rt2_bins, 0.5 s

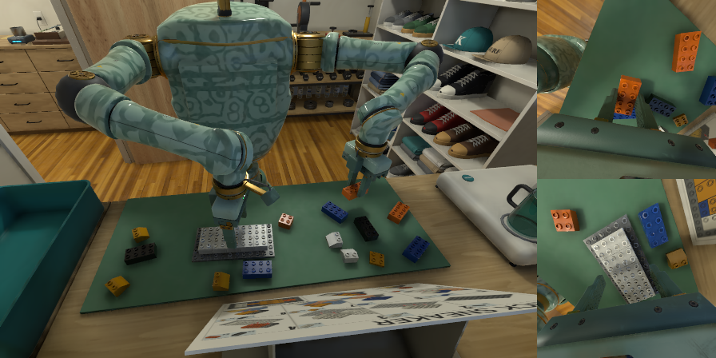R 516 -5 913, 0 1 -100, 95 -30 -1, 77. L 419 319 913, 0 0 -100, 94 34 0, 30. Base. Camera 880 21 1366, -75 9 -65, 12 99 0

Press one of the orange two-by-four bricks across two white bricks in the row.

0 130 70 128 128 128 57 76 147 39 128 128 129 103 255 128 128 128
